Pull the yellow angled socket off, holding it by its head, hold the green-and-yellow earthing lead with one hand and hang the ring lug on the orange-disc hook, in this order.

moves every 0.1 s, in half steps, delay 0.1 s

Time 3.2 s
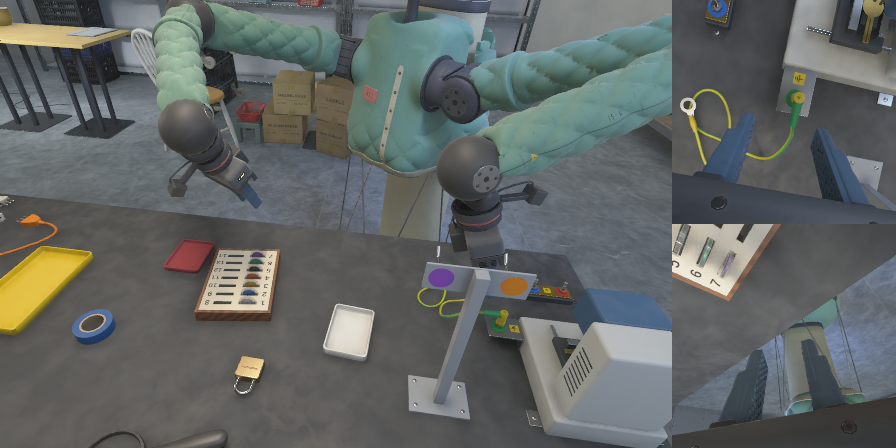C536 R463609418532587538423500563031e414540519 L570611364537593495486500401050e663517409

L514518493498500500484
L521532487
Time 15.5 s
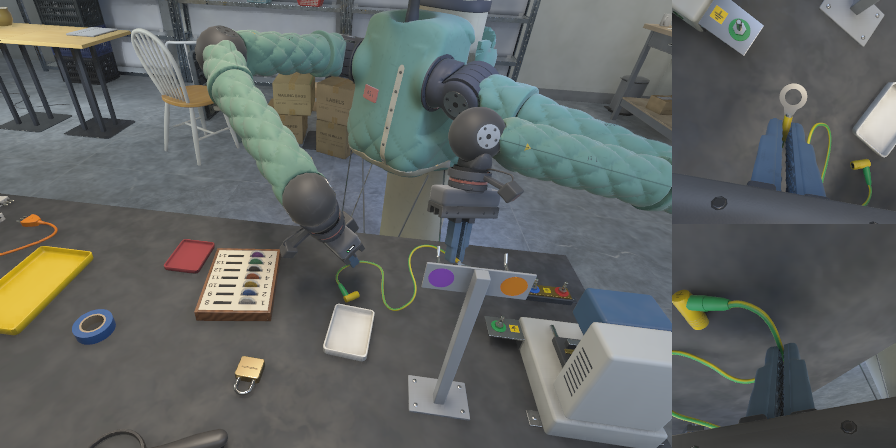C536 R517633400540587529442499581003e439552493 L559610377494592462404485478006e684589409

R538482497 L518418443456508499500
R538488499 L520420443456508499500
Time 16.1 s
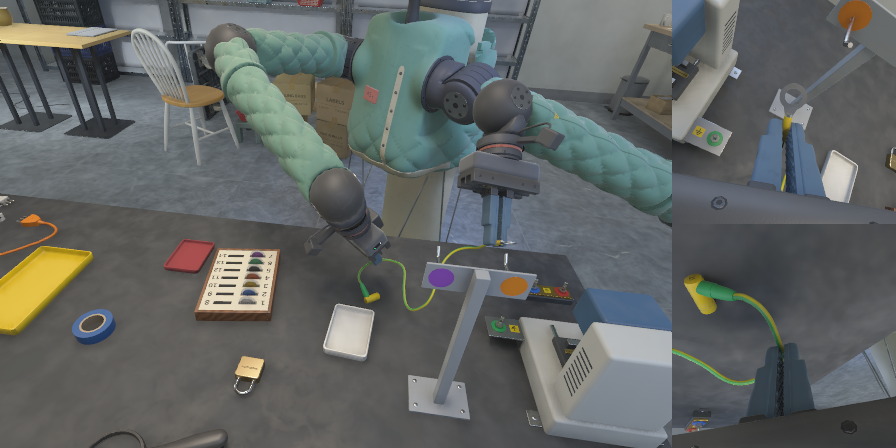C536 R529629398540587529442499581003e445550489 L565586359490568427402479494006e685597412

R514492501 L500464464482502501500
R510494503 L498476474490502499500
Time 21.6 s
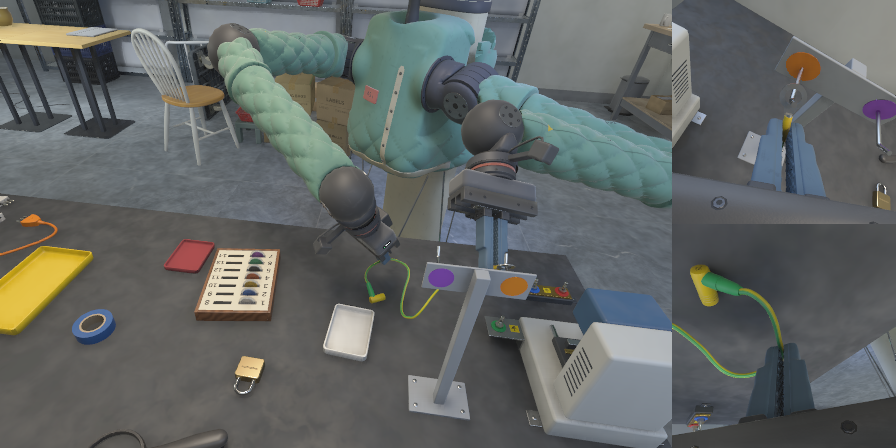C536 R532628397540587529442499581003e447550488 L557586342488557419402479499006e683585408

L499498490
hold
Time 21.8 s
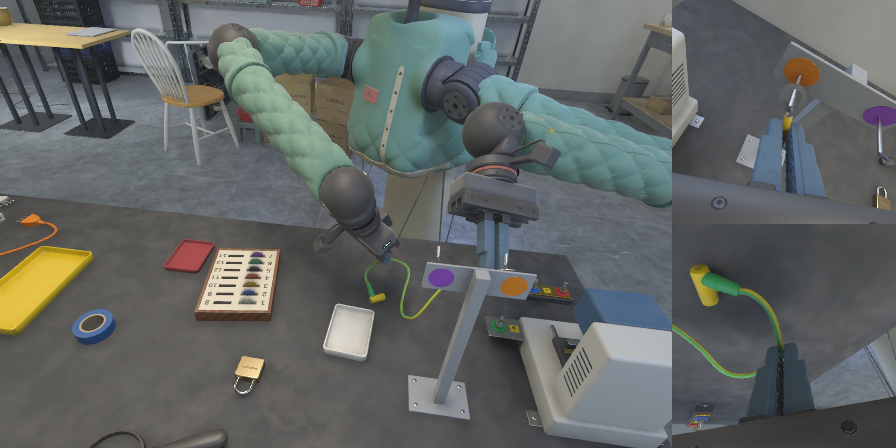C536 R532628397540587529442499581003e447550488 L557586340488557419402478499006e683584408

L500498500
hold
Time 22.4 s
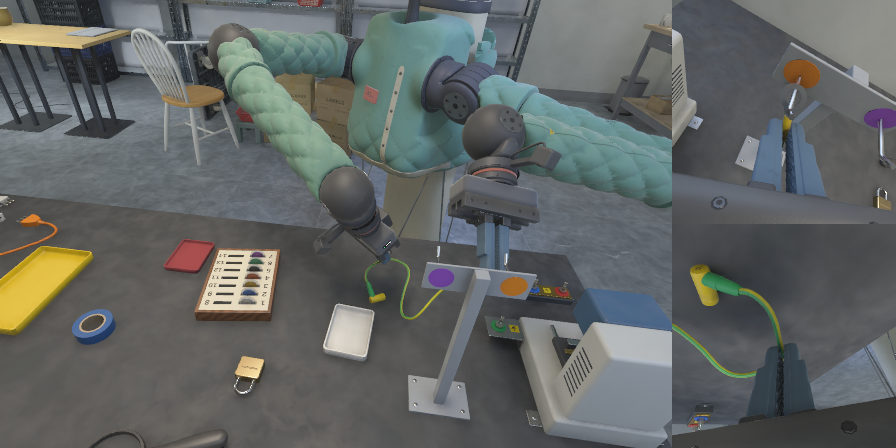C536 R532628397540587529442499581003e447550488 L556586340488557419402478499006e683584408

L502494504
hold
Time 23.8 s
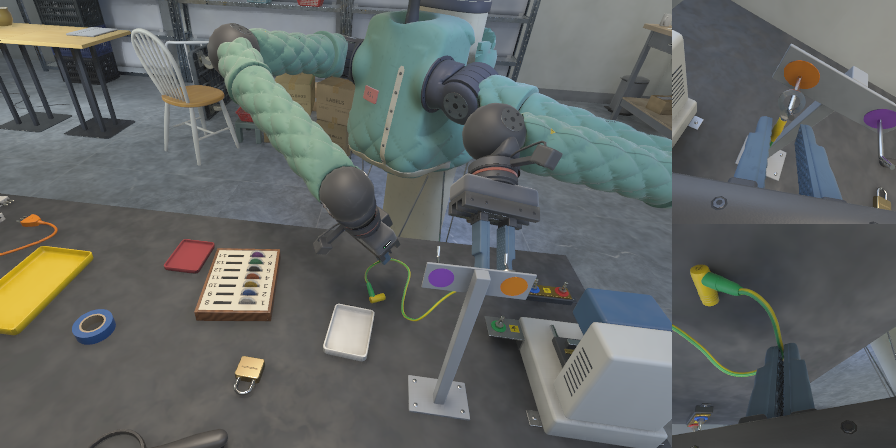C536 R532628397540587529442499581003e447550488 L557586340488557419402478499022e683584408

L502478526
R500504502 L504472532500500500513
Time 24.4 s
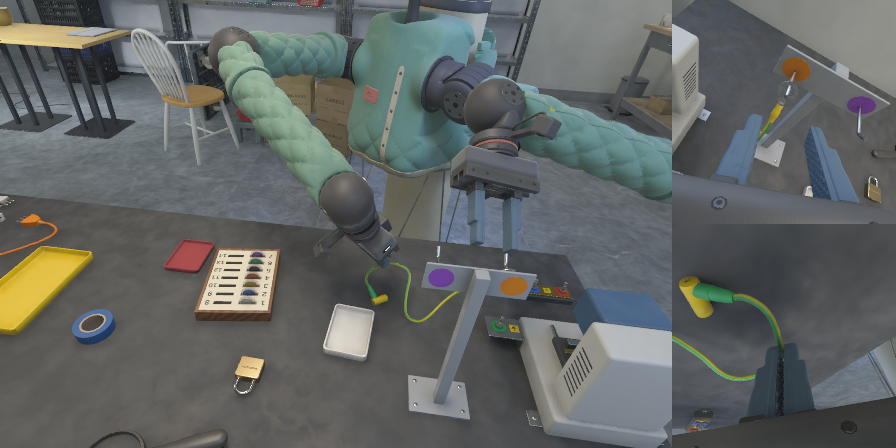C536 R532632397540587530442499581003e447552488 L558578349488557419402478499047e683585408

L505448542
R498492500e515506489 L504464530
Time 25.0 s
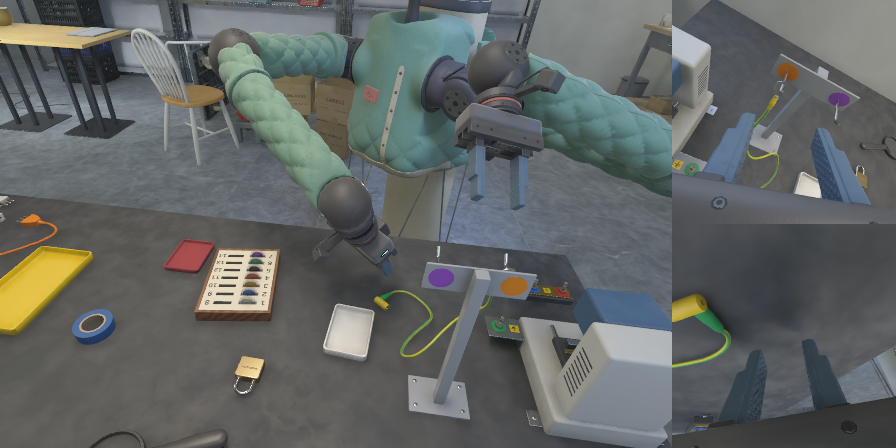C536 R531632397540587529442500581032e447552488 L559568358488557419402478499050e682581407

R473436508e493484508
R471436514500500500504e491480509
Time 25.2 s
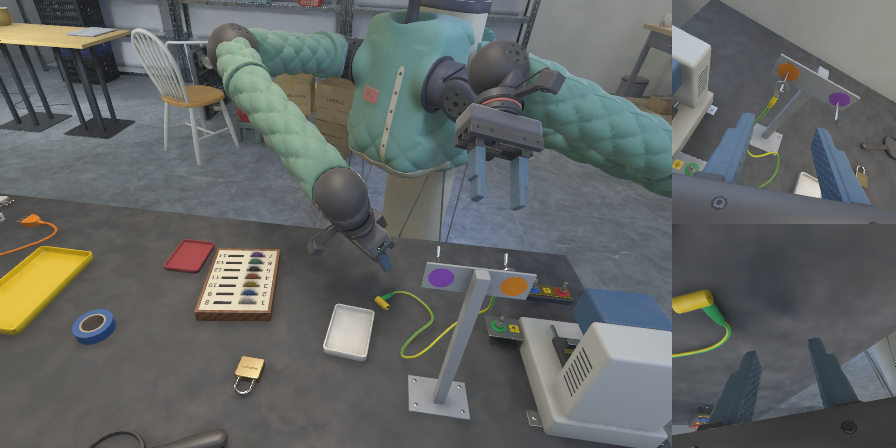C536 R529627396540587529442500581046e446549489 L559568357488557419402478499050e682581407

R471442514e491484509
R481458511e498492504 L500496502
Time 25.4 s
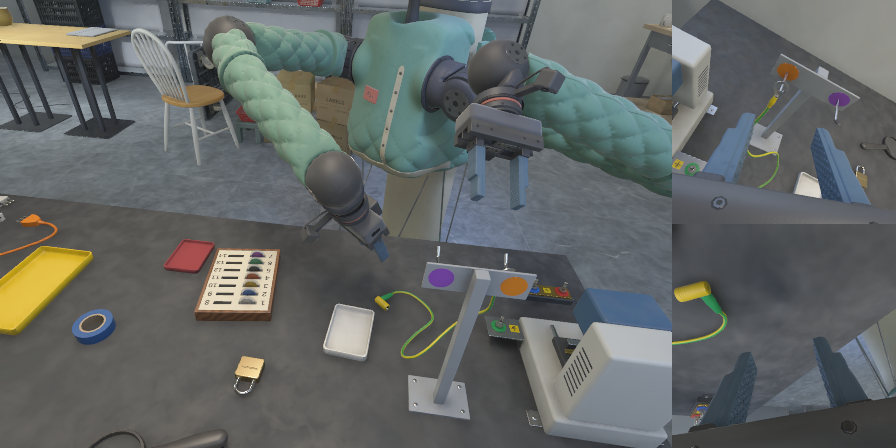C536 R525620398540587529442500581050e444546491 L559568358488557419402478499050e682581407

R492480505e504502498
hold
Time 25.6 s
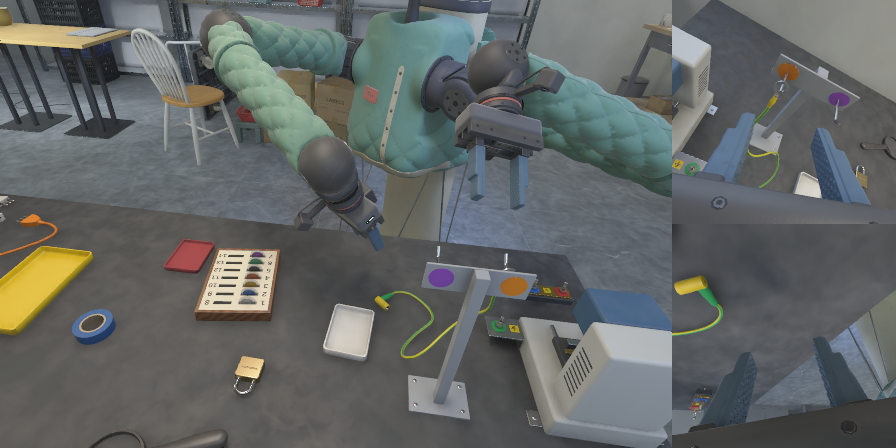C536 R523616399540587529442500581050e442543493 L559568358488557419402478499050e682581407

hold
hold
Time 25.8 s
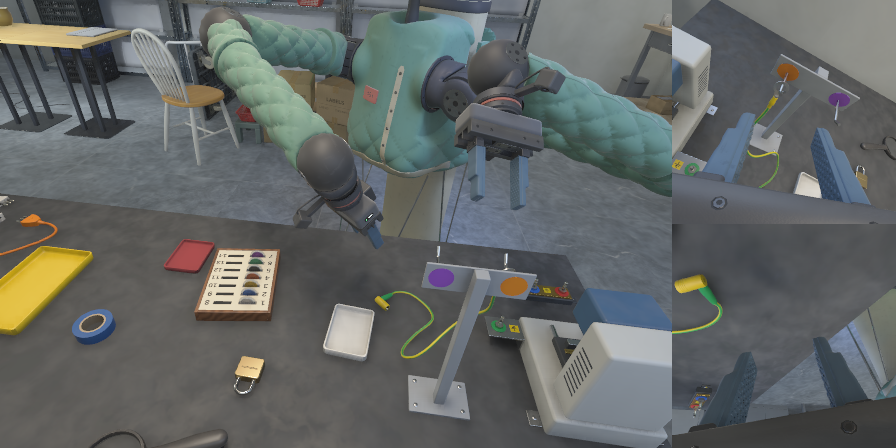C536 R523615399540587529442500581050e442543493 L559568357488557419402478499050e682581407

hold
hold
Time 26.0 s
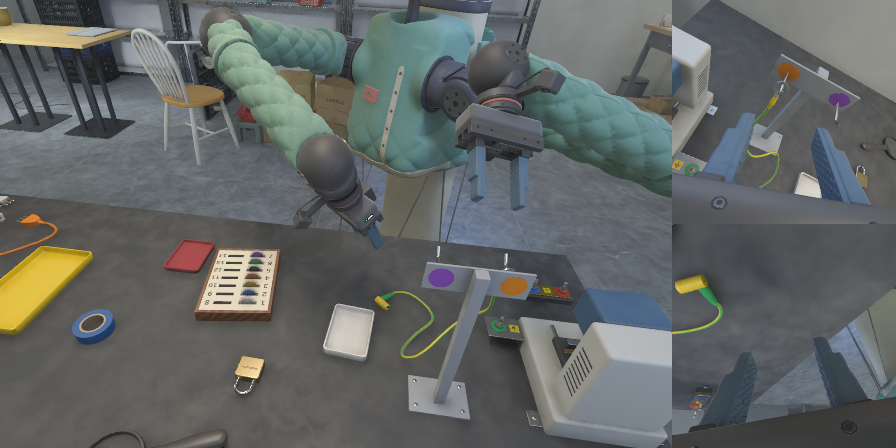C536 R523616398540587529442500581050e442543493 L559568357488557419402478499050e682581407

hold
hold
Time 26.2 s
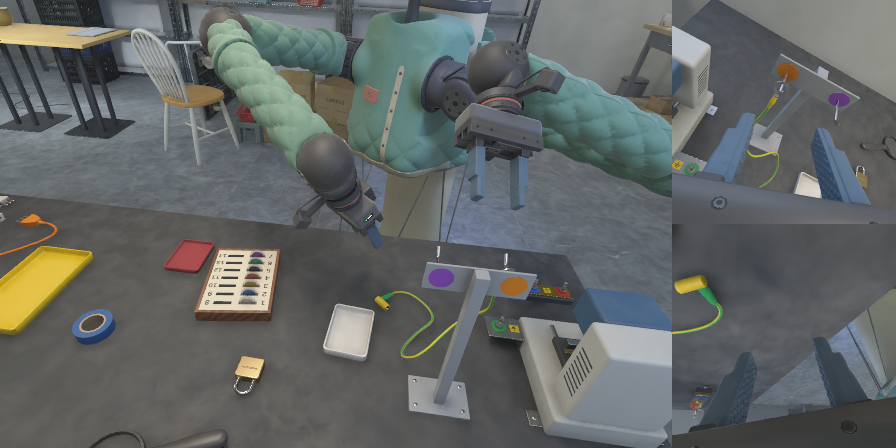C536 R523615399540587529442500581050e442543493 L559568357488557419402478499050e682581407

hold
hold
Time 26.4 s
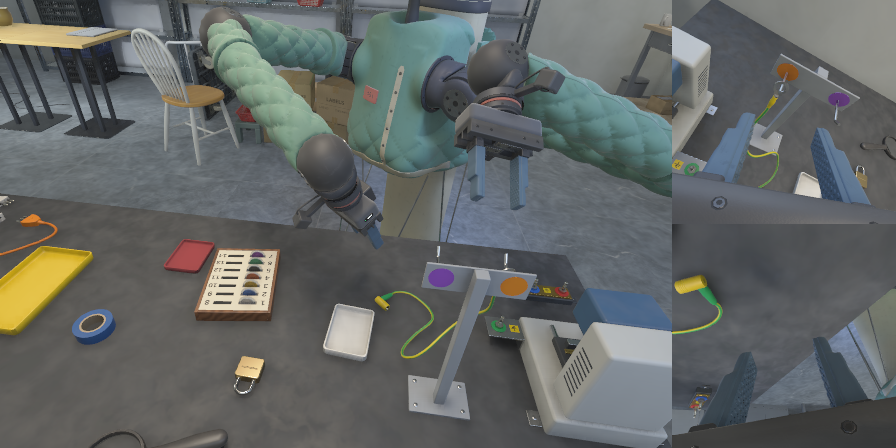C536 R523615399540587529442500581050e442543493 L559568357488557419402478499050e682581407

hold
hold
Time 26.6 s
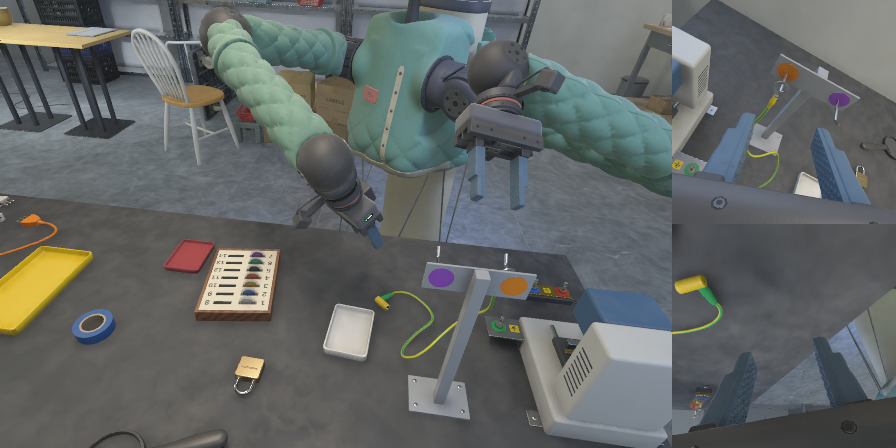C536 R523615399540587529442500581050e442543493 L559568357488557419402478499050e682581407

done
